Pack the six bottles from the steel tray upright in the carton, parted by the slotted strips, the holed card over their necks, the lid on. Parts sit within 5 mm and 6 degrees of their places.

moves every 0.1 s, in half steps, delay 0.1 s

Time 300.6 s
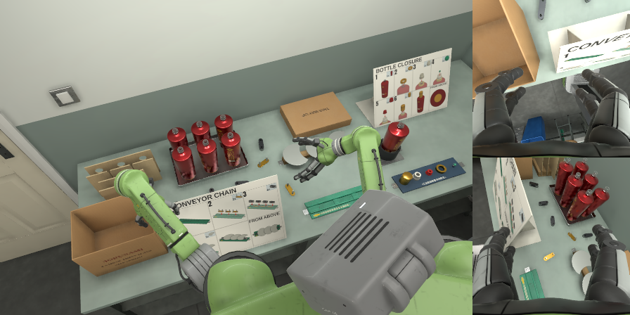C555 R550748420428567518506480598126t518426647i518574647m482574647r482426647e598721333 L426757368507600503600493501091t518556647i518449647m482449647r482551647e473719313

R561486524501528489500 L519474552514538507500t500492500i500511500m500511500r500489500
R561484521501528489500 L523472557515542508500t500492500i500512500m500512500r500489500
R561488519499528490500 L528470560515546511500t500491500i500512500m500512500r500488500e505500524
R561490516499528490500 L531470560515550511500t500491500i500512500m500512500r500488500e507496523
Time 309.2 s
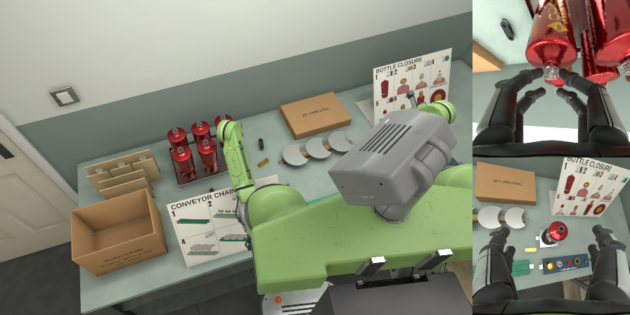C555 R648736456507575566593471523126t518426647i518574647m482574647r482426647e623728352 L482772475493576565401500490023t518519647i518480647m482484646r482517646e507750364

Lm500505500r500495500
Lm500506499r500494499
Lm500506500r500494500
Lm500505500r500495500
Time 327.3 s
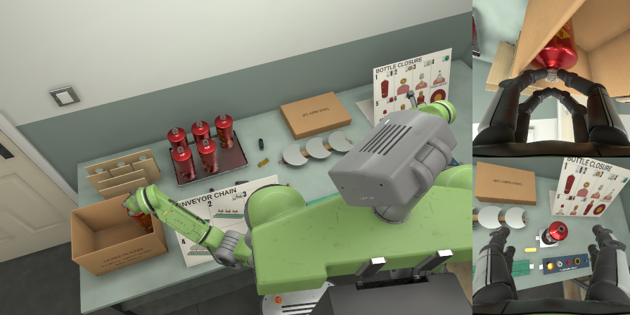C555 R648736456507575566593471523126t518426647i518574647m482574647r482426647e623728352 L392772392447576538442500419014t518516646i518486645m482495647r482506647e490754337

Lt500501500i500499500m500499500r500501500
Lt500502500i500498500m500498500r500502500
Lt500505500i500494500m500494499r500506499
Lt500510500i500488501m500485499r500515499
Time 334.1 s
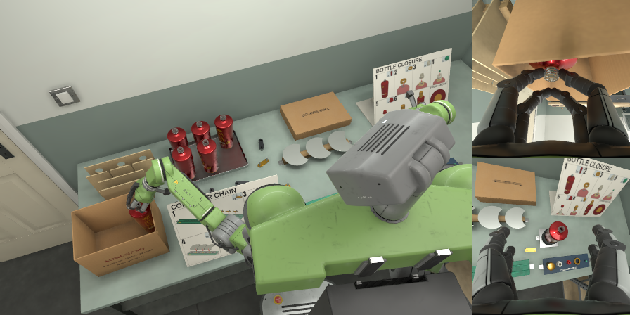C555 R648736456507575566593471523126t518426647i518574647m482574647r482426647e623728352 L393772389437577491514500401018t518517646i518483646m482496646r482505646e488749348

L501490504
L501490504
L503494503
L503500500
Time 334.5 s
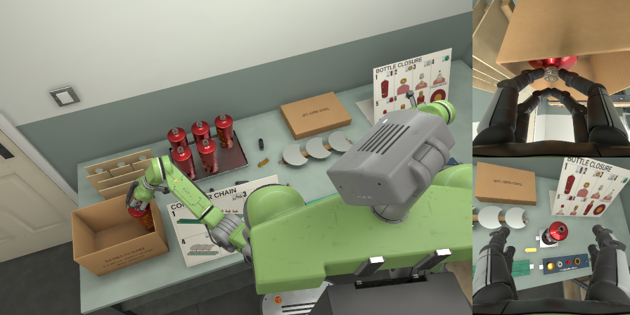C555 R648736456507575566593471523126t518426647i518574647m482574647r482426647e623728352 L392771390437577491514500401018t518517646i518483646m482496646r482505646e488749349

L504504499
L504504499
hold
L503496497
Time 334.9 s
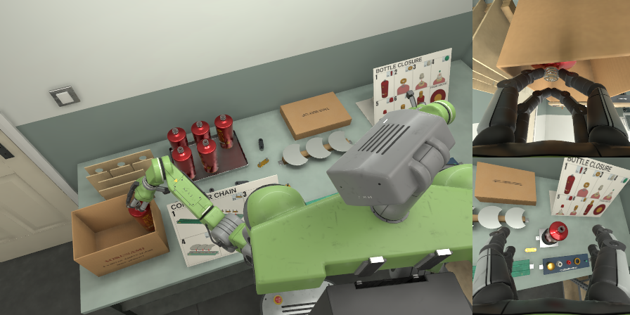C555 R648736456507575566593471523126t518426647i518574647m482574647r482426647e623728352 L392773390437577491514500401018t518517646i518483646m482496646r482505646e488749349

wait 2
L503500497t500484493i500524489m500522488r500478488
L503500497498500501500t500494498i500509497m500508496r500492496
Lt500501500i500499500m500499500r500501500
Lt500501500i500499500m500499500r500501500
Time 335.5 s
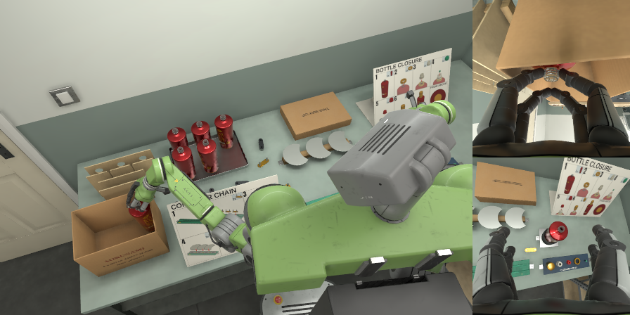C555 R648736456507575566593471523126t518426647i518574647m482574647r482426647e623728352 L392773390437577491514500401020t518518646i518482647m482495646r482506646e488749349

Lt500502500i500499500m500499500r500501500
Lt500502500i500499500m500498500r500501500
Lt500505500i500495500m500493500r500506500
Lt500507500i500492500m500485500r500515500
L502498499t500504500i500495500m500485500
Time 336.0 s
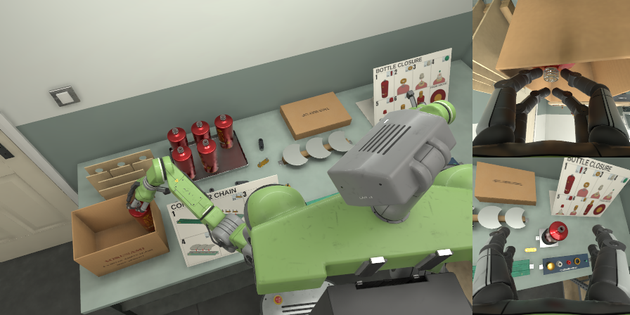C555 R648736456507575566593471523126t518426647i518574647m482574647r482426647e623728352 L392773390437577491514500401029t518523647i518478647m482489646r482511646e488749349

Lt500501500i500499500r500510500
Lt500498500i500502500
hold
L502494499t500502500i500498500m500496500r500504500
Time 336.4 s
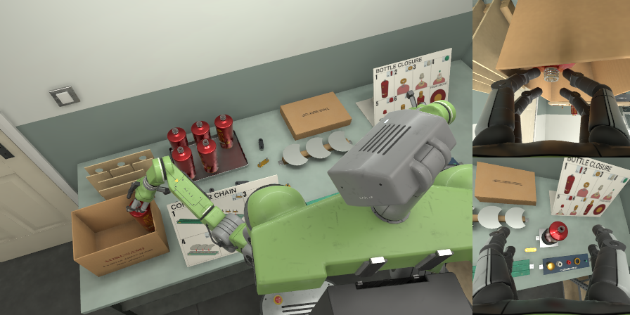C555 R648736456507575566593471523126t518426647i518574647m482574647r482426647e623728352 L392773390437577491514500401033t518525647i518475647m482477646r482523646e488749349

L502478499
L503460500
L509444508501504502500
L520438523501510502500e496490514
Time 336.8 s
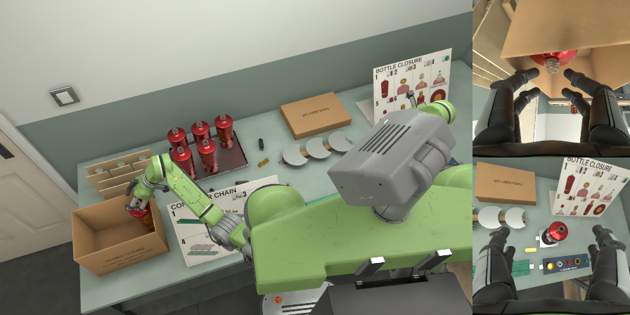C555 R648736456507575566593471523126t518426647i518574647m482574647r482426647e623728352 L392768391437577491514500401038t518527647i518473647m482473646r482527646e487748350

L534454542500520500500e505496515
L548474562500528500500e516500512
L562490581500534500500e526504512
L573494596501540502500e529506512
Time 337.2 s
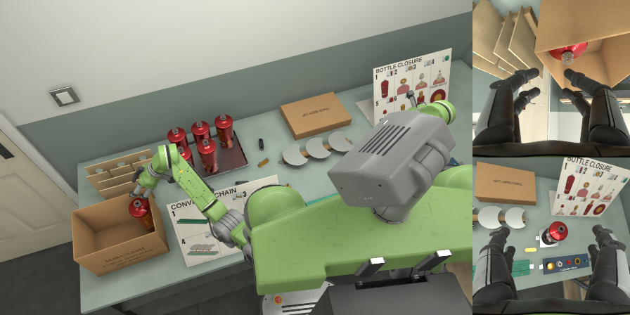C555 R648736456507575566593471523126t518426647i518574647m482574647r482426647e623729352 L400760401435576501498500400038t518527647i518473647m482473646r482527646e489747352

Re501498502 L576498603503544500500e526508515
L578498605502546499500
L578498605500546500500
L578500605501546502500
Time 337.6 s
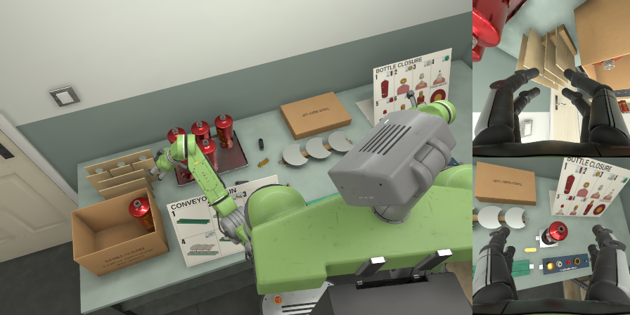C555 R648736456507575566593471523126t518426647i518574647m482574647r482426647e623729352 L416759424439576521467500405038t518527647i518473647m482473646r482527646e494748355

L578498605503546500500
L579496603503546500500
L579496603503546500500
L578498605503546500500
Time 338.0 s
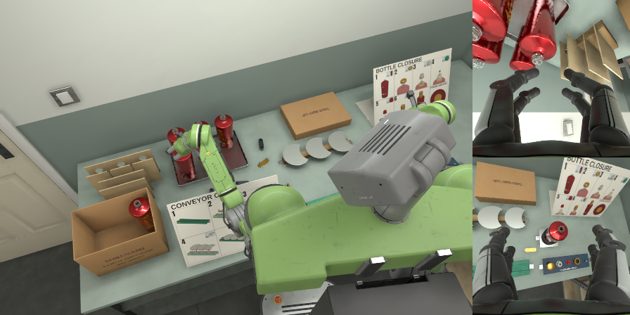C555 R648736456507575566593471523126t518426647i518574647m482574647r482426647e623729352 L432759446448576540439500421038t518527647i518473647m482473646r482527646e498747360

L578498605503546500500
L578498605501546502500
L578498605503546500500
L576496603503546500500
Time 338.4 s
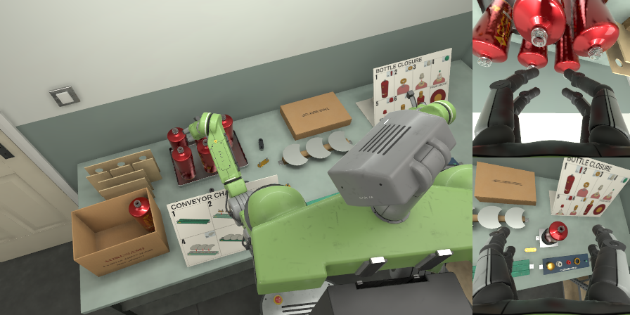C555 R648736456507575566593471523126t518426647i518574647m482574647r482426647e623729352 L447760466461575553419500441038t518527647i518473647m482473646r482527646e500744368

L578498602503546500500
L575498599503544500500
L566504588503540500500
L554512572500532500500
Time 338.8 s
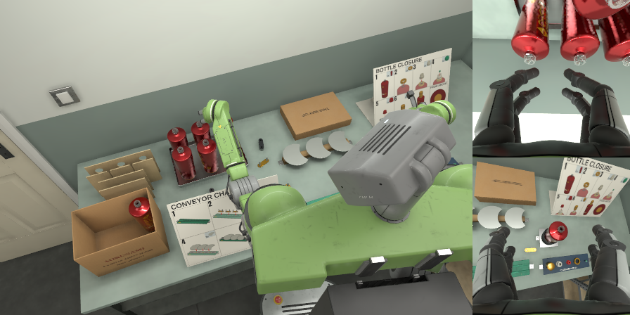C555 R648736456507575566593471523126t518426647i518574647m482574647r482426647e623729352 L466760491482574564404500473038t518527647i518473647m482473646r482527646e500737379

L538528549500524500500
L523536530503516500500
L510528512
hold
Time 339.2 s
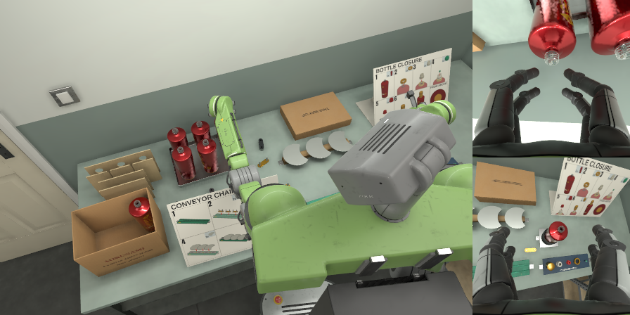C555 R649736456507575566593471523126t518426647i518574647m482574647r482426647e623729352 L473765501492574566401500488038t518527647i518473647m482473646r482527646e500732386

hold
hold
hold
hold
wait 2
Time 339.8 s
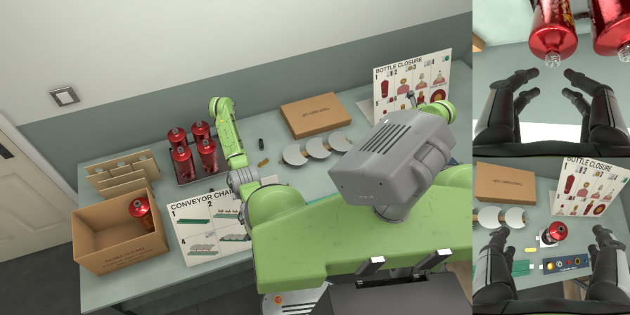C555 R648736456507575566593471523126t518426647i518574647m482574647r482426647e623729352 L473766501492574567401500489038t518527647i518473647m482473646r482527646e500732386

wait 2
L497516497t500495500i500506500m500504500r500495500
L496532498
L497534497499500498500t500495500i500506500m500504500r500495500
L499518498t500495500i500506500m500504500r500495500
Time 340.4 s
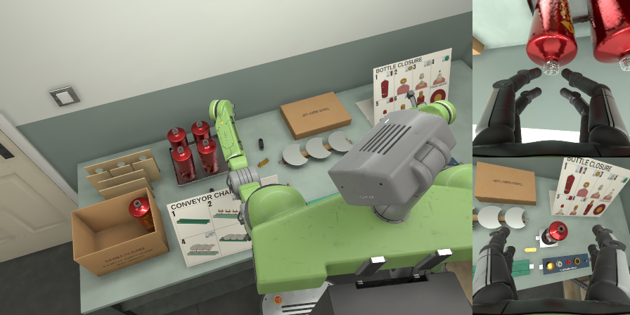C555 R649736456507575566593471523126t518426647i518574647m482574647r482426647e623729352 L473771501492574567401500489029t518523647i518478647m482476646r482523646e500733386

L500510497t500495500i500506500m500504500r500495500
Lt500495500i500503499m500504500r500495500
Lt500499500i500500499m500504500r500495500
Lm500504500r500495500
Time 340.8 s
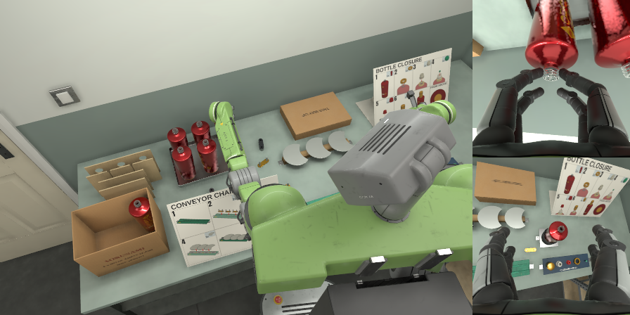C555 R649736456507575566593471523126t518426647i518574647m482574647r482426647e623729352 L473773501493574566401500489022t518518647i518480647m482481646r482517646e500733386

Lt500500499m500504500r500495500
Lm500504500r500495500
Lm500504500r500495500
Lm500504500r500495500
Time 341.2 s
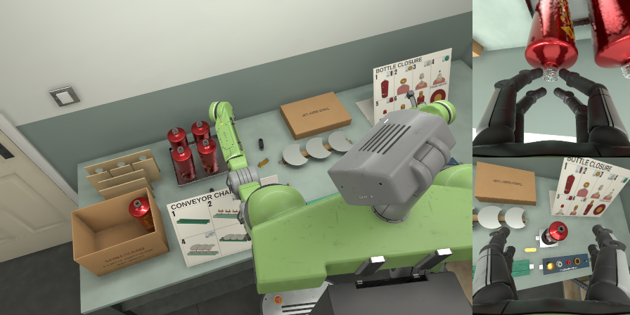C555 R648736456507575566593471523126t518426647i518574647m482574647r482426647e623729352 L473773501493574566401500489023t518519646i518480646m482485646r482512647e500733386

Lt500501500m500504500r500495500
Lm500504500r500495500
Lm500504500r500496500
Lm500504500
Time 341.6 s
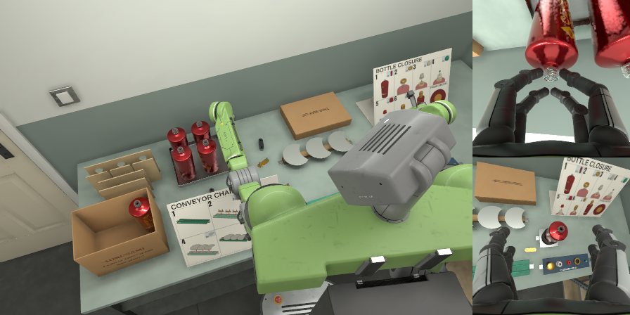C555 R649736456507575566593471523126t518426647i518574647m482574647r482426647e623729352 L473773501493574566401500489024t518520646i518480646m482490646r482506647e500733386

Li500500501m500505500
Li500500501m500505500
Lt500492498i500512496m500511495r500487494
Lt500484494i500524490m500522487r500476486
Lt500479490i500531484m500529480r500468479
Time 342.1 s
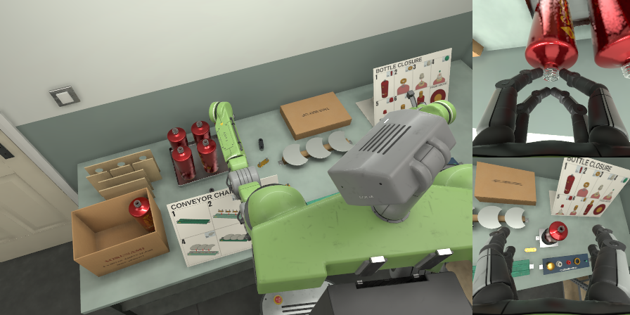C555 R648736456507575566593471523126t518426647i518574647m482574647r482426647e623729352 L473773501493574566401500489021t518518646i518481647m482493647r482505647e500733386

Lt500480491i500530485m500528482r500469480
Lm500528482
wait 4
L502496496
hold
hold
hold
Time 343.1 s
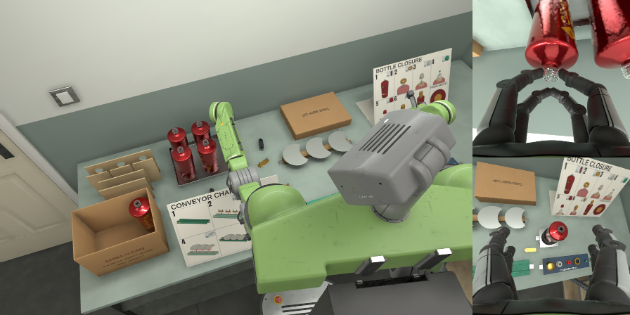C555 R648736456507575566593471523126t518426647i518574647m482574647r482426647e623729352 L473773501493574566401500489018t518517646i518482646m482494646r482504646e500733386

L500482497
L500462497
L502430499
L502402496
L502378496
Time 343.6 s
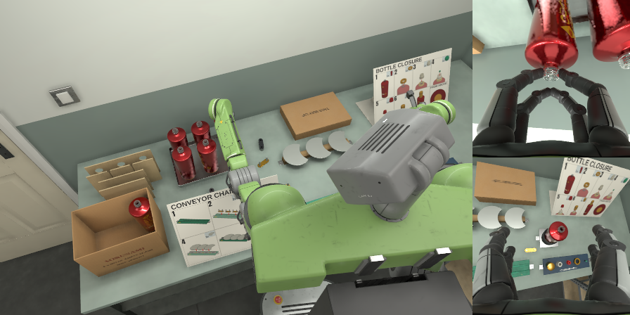C555 R648736457507575565593471523126t518426647i518574647m482574647r482426647e623729352 L473767501493575566401500489018t519517646i518482646m482494646r482504646e500732386

L500368494
L496362490
Re501498504 L491364484500498500500e487446525
L482366476500494500500
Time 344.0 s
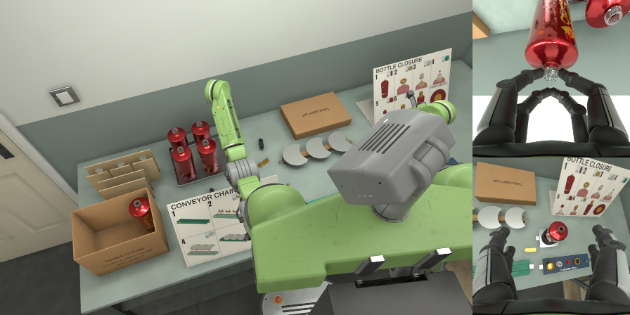C555 R648736456507575566593471523126t518426647i518574647m482574647r482426647e623729352 L472742500492574567401500489018t519517646i518482646m482494646r482504646e499723389

L474376467500492500500
L462398451500490500500
L451422437500488500500
L439454423497484500500
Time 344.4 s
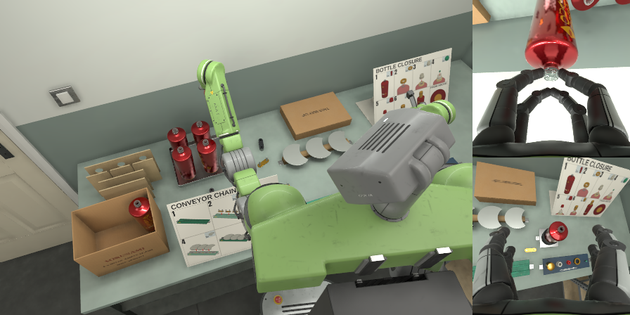C555 R648736457507575565593471523126t518426647i518574647m482574647r482426647e623729352 L467718494489574567401500483018t519517646i518482646m482494646r482504646e495714391

L429474416497482500500
L423490408499480498500
L418494402500478500500
L417496398500476500500
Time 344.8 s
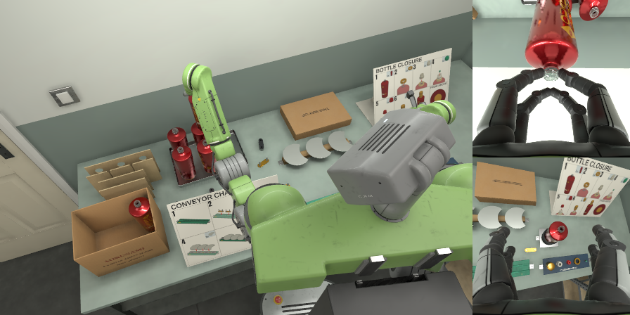C555 R648736456507575566593471523126t518426647i518574647m482574647r482426647e623729352 L453713478481574564404500471018t519517646i518482646m482494646r482504646e490716384

L415494396497476500500
L415494396497476500500
L415496396500476500500
L417496395500476500500
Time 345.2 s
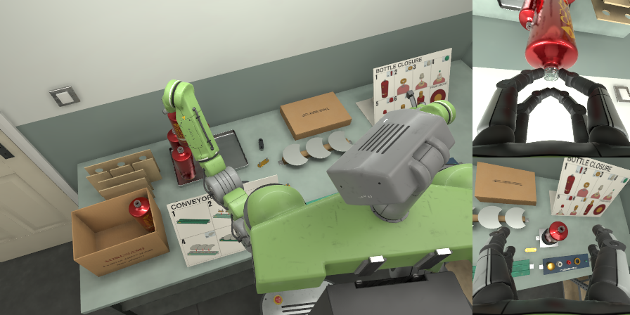C555 R648736456507575566593471523126t518426647i518574647m482574647r482426647e623729352 L434713458470574560410500456018t519517646i518482646m482494646r482504646e484720374

L415496393497476500500
L417494395497478500500
Re500498503 L417494398500478500500e464508462
L418496399500476500500
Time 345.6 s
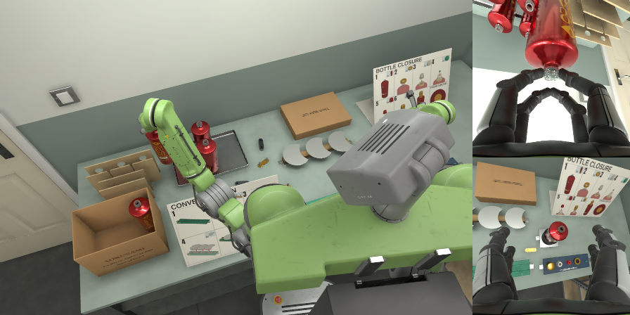C555 R648736456507575566593471523126t518426647i518574647m482574647r482426647e623729352 L416713436461574554419500442018t519517646i518482646m482494646r482504646e478722365

L417494398498476501500
L418496396498476501500
L421494397500476500500
L425494401500478500500i501529486
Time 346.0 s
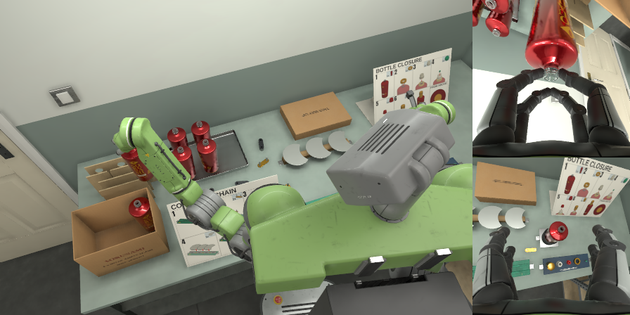C555 R648736456507575566593471523126t518426647i518574647m482574647r482426647e623728352 L397713416453574548429500429018t519517646i518482646m482494646r482504646e471723356

L426494405500478500500
L432494413498480501500
L439492421498482501500
L451492434498484501500
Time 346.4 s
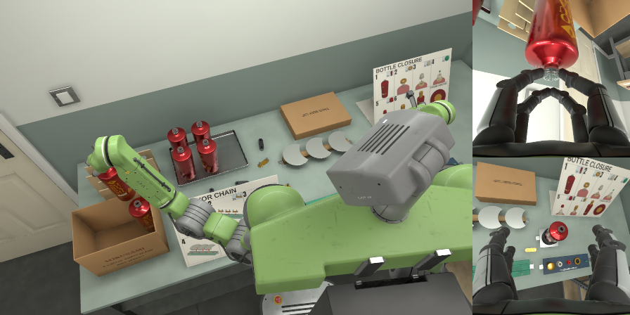C555 R648736456507575566593471523126t518426647i518574647m482574647r482426647e623728352 L381713396446574540441501419018t519517646i518482646m482494646r482504646e464721349

L461494446500486500500
L473494460500490500500
L484496472
L491508481500496503500
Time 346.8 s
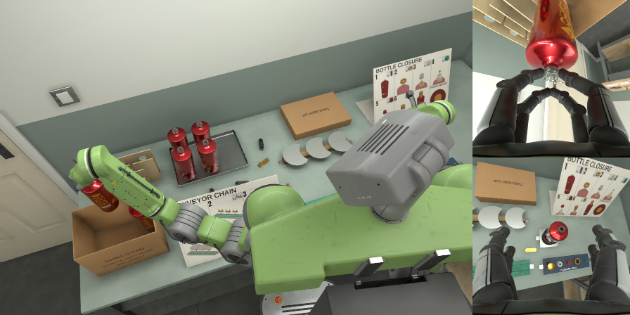C555 R648736456507575566593471523126t518426647i518574647m482574647r482426647e623728352 L371713385443575534449501414018t519517646i518482646m482494646r482504646e460719344

L498522489
L503518495500498500500
hold
Lt500480490i501529486
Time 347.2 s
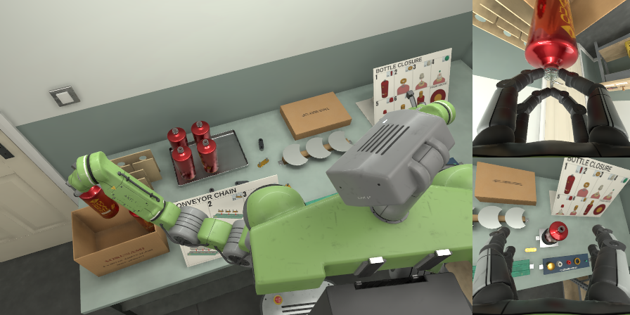C555 R648736456507575566593471523126t518426647i518574647m482574647r482426647e623728352 L369717382442574533450500413018t519517646i518482646m482494646r482504646e460722343

hold
hold
L505494496
hold
